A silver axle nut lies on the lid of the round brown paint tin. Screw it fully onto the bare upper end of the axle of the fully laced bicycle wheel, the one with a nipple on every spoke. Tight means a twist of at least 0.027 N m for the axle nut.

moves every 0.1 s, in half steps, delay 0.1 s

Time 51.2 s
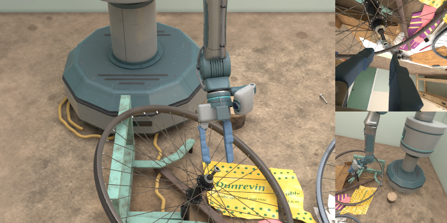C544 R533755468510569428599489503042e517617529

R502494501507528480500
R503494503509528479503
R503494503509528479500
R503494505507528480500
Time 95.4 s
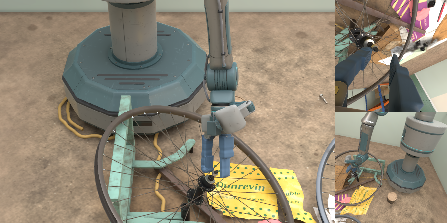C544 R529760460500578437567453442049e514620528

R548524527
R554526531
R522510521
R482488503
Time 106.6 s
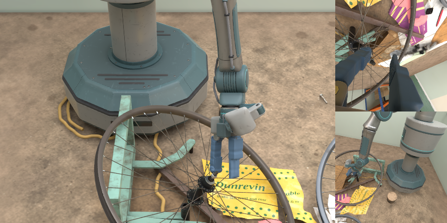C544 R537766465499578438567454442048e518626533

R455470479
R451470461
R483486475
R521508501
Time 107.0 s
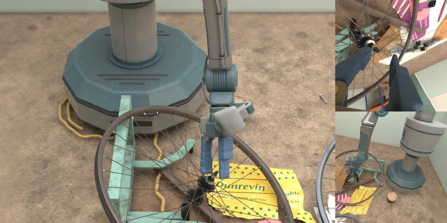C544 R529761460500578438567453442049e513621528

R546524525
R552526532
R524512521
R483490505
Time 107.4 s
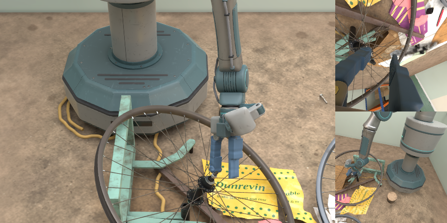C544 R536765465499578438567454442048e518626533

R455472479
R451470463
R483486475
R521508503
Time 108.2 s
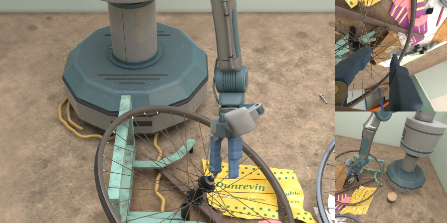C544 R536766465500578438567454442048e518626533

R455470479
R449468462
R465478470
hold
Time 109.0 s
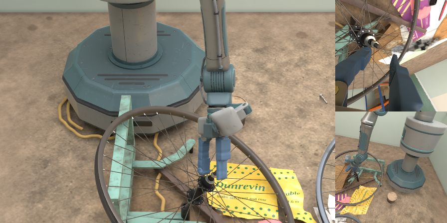C544 R528761459500578437567453442048e513620527

R532516510
R546526525
R554528531
R524510521
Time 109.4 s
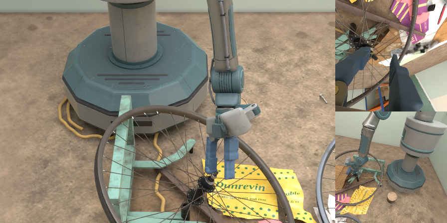C544 R536765464499578438567455442049e518626533

R480490503
R453470477
R451470461
R483486473
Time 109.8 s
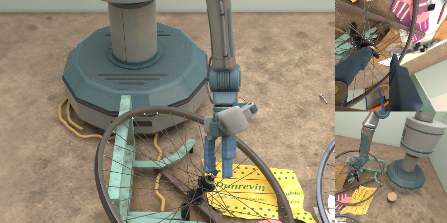C544 R529762460500578437567453442048e514621528

R519510501
R548524525
R556528531
R524510523
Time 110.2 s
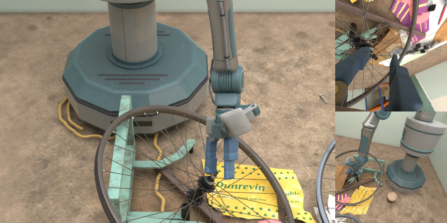C544 R536765464499579438567455442049e518626533

R483490505
R457470476
R451470461
R483488473
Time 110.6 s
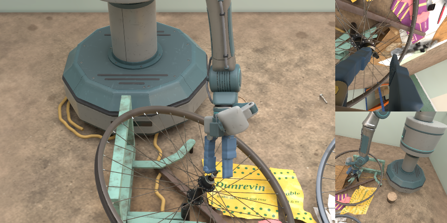C544 R529762460500578437567453442048e514621528

R519510503
R548524525
R554526531
R524508523
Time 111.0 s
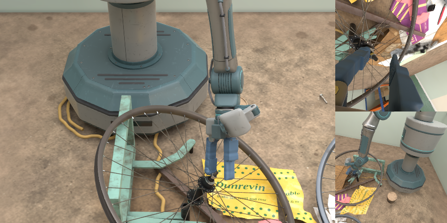C544 R536765464499578438567454442050e518626532

R485490504
R455472477
R451470461
R483486475
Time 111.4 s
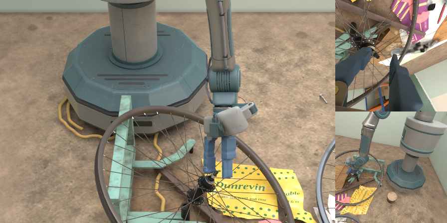C544 R529762460500578437567453442048e513622528

R521508503
R546524527
R556528531
R524512521
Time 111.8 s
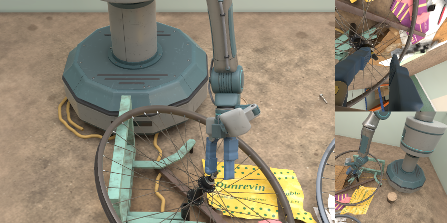C544 R536765464499579438567455442049e518626532

R483490505
R455470479
R453470461
R483488473
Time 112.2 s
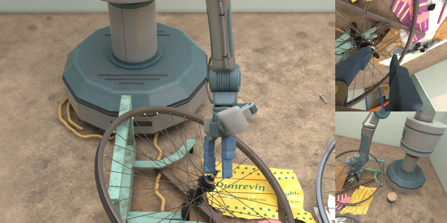C544 R529762460500578437567453442048e514622528

R521510503
R548524527
R554526531
R524510521
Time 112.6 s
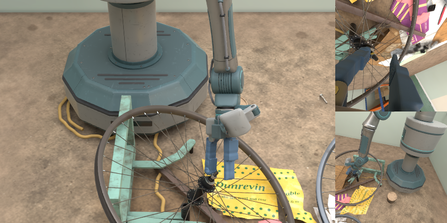C544 R536766464499578438567455442049e518626532

R485490504
R455470479
R451468461
R483488475
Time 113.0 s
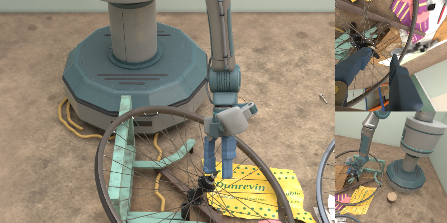C544 R529762460500578437567453442048e513622528

R521510503
R548524525
R554526531
R524512521
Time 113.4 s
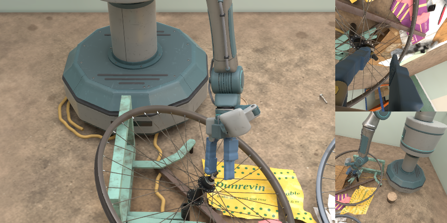C544 R536765464499579438567455442049e518626532

R485492504
R455470479
R451470461
R483488475
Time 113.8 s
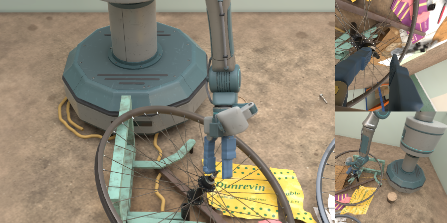C544 R529762460500578437567453442048e513622528

R521508501
R548524525
R554526531
R524512521
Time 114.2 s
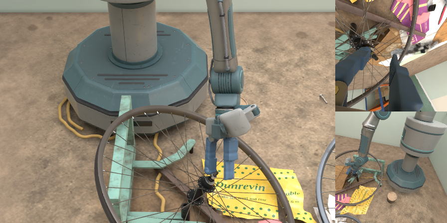C544 R535766464499579438567455441050e518626532

R484490502
R457472478
R453470463
R483488475
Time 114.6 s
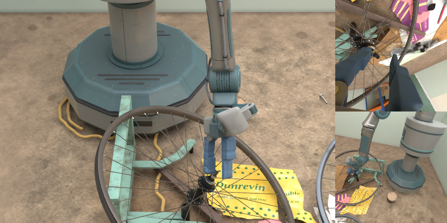C544 R529762460500578437567453442048e513622528

R521508501
R548524527
R554528533
R524512521
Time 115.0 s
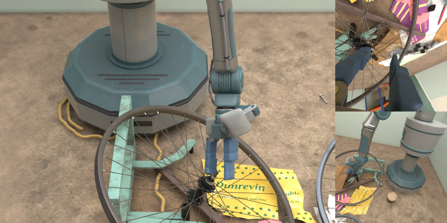C544 R536766464499578438567455442049e518626533

R482492503
R455472479
R451468463
R483486475
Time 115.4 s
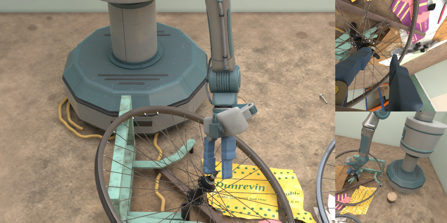C544 R529762460500578437567453442048e513622528

R521508501
R546526525
R556528531
R524512523
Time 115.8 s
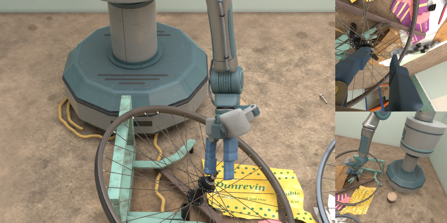C544 R536766464499579438567455441049e518626532

R485490504
R455472479
R453470461
R483488475
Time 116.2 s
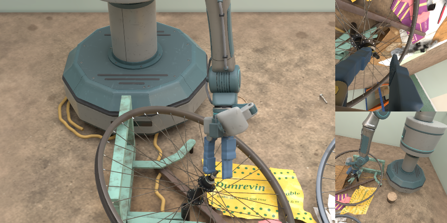C544 R529762460500578437567453442048e513622528

R521508501
R546524525
R554526531
R524510523
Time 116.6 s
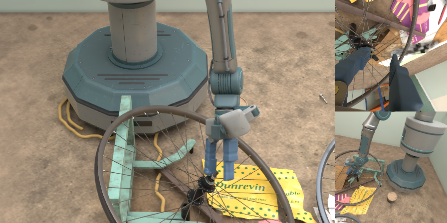C544 R535766464499578438567455442049e517626532

R485490504
R455472479
R448468460
R466478472
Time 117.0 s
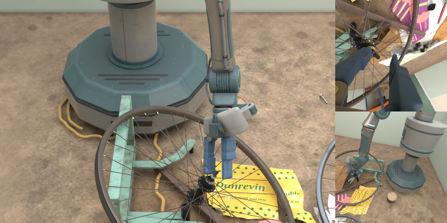C544 R529762460500578437567453442048e513622528

R489490490
hold
hold
R516506504
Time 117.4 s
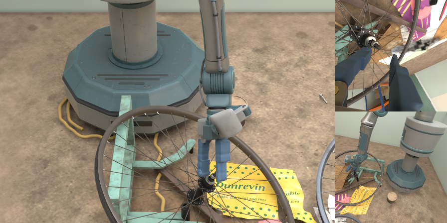C544 R527761459500578437567453442048e512621527

R534514510
R548524525
R556526531
R524510521
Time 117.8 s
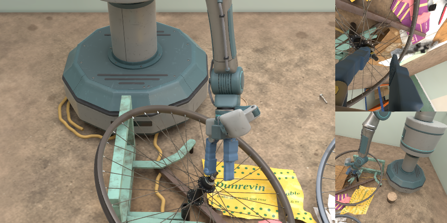C544 R535766464499579438568455442050e518626533

R485488500
R455472477
R452470459
R481488474
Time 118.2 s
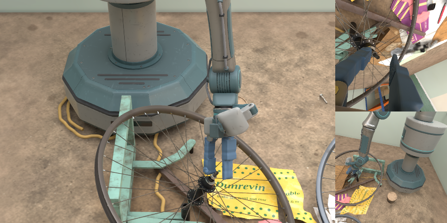C544 R529762460500578438567454442048e513622528

R520508499
R548524527
R556526533
R526510520
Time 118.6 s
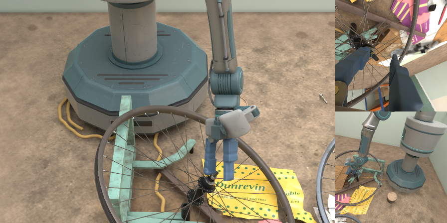C544 R535766464499579438567455442050e517627533

R484488502
R455472479
R453468461
R483488475
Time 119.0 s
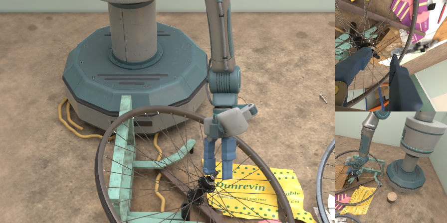C544 R529762460500578437567453442048e513622528

R520508499
R548526525
R556528533
R526510522
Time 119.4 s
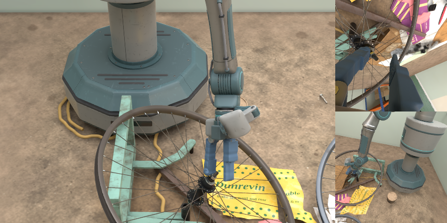C544 R535766464499579438568455442049e517627532

R488490501
R455474479
R451468461
R481486476
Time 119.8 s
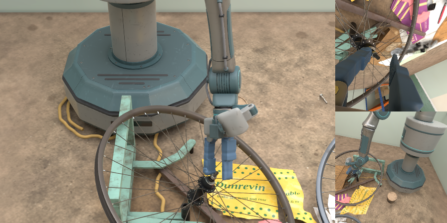C544 R529762460500578437567453442048e513622528

R521508501
R548526527
R556526531
R526512520
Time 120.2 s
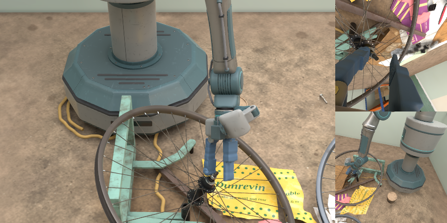C544 R535766464499579438567455442050e517627532

R486490502
R455472479
R451468461
R481488476
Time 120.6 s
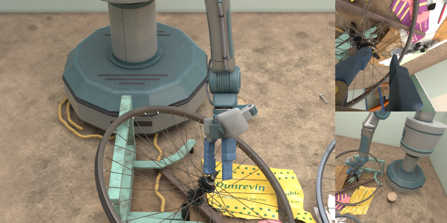C544 R529762460500578437567453442048e513622528

R521510501
R548526527
R558530532
R528512520
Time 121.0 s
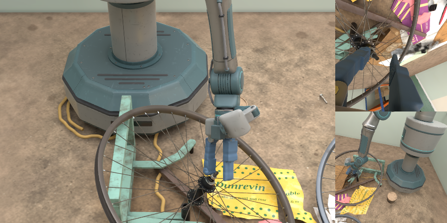C544 R535766464499579438568455441050e517627532

R486490502
R455474479
R453470461
R483488475
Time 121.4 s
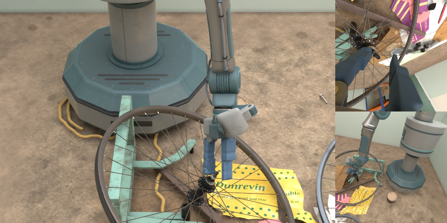C544 R529763460500578438567454442048e513623528

R521508501
R548526527
R556528531
R524512521
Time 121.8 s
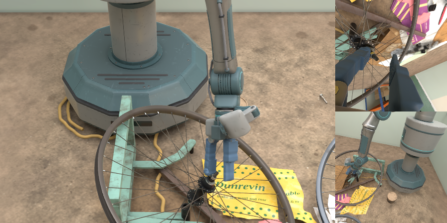C544 R535766464499579438567455441050e517627533

R486488502
R455472479
R453468461
R481488476
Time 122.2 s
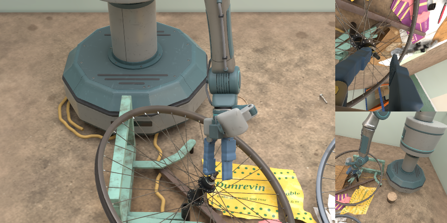C544 R529763460500578437567453442048e513623528

R521510501
R548526527
R558530532
R526514520
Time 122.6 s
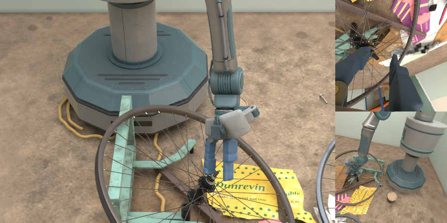C544 R533765463498579438568456441050e516625531

R500498500499500498500
hold
hold
hold
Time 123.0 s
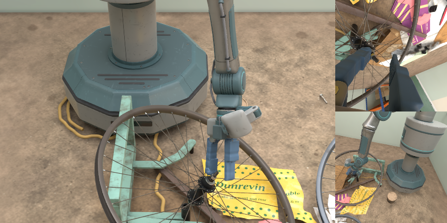C544 R533765463498579439567456441049e516625531

hold
R499494504498498499500
R495492512497496497500
R490490511
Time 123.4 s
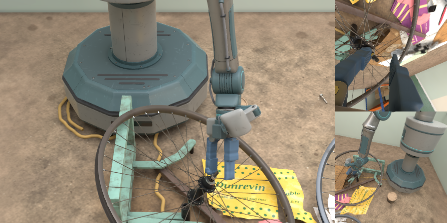C544 R533765463500578438568454442048e516624531

R485488506
R480486493
R475486484
R478486479
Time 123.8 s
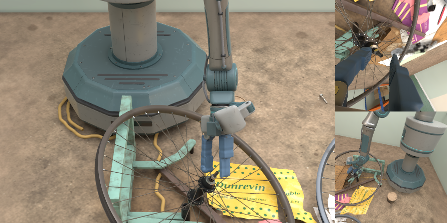C544 R529762462501578438568454443048e514621528

R483488482
R489492488
hold
hold
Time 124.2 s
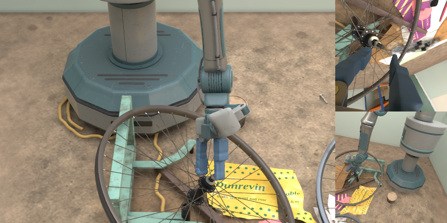C544 R526761460501578438568454443048e512620527

hold
R518502504502502499500
R533506506
R534510512502502499500
R526510514
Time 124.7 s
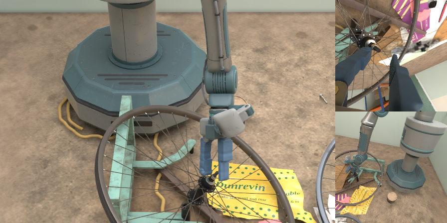C544 R530763461500579439567455441050e515623529

R524510514
R524510512
R523510517
R517512518
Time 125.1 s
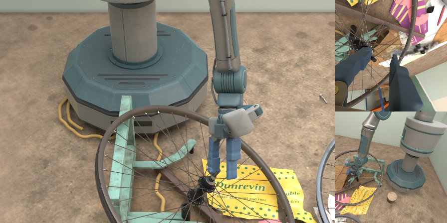C544 R536764463499579439567455441048e518625532

R494500510
R471480499
R451470478
R449470462
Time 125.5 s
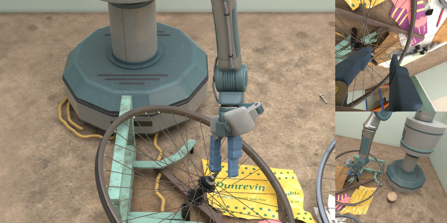C544 R533764465500579439567455441048e516622530

R478486473
R514504496
R527512509
R526510512
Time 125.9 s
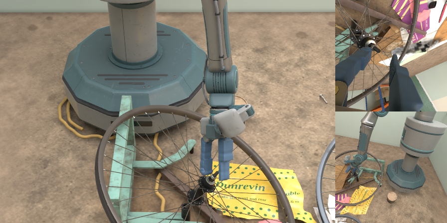C544 R531763461500580439567455441050e515622529

R524510514
R524510514
R524510514
R517510516
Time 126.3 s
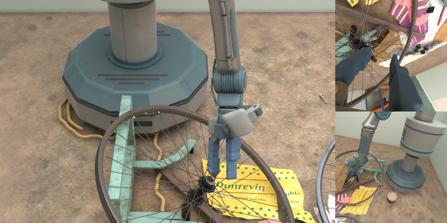C544 R536765463499579439567455441048e518625532

R493500512499500498503
R471480501
R453470479
R449472462
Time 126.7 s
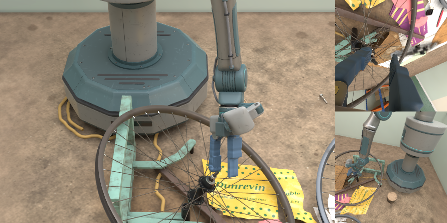C544 R533764465500579439567455441050e516622529

R478486471
R513504495
R528510511
R524510514
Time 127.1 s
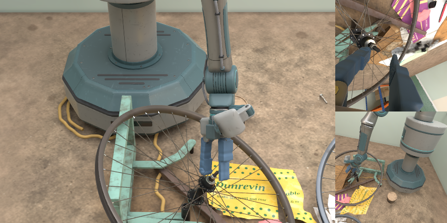C544 R531763460500579439567455441051e515622529

R524510514
R524510514
R525510516
R519508516
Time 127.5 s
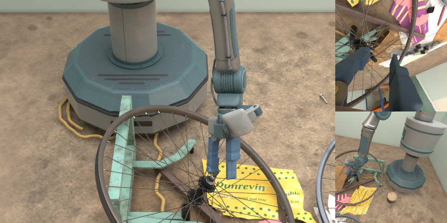C544 R536765464500579439567455441050e518626532

R495496512
R471480501
R453470477
R449470462
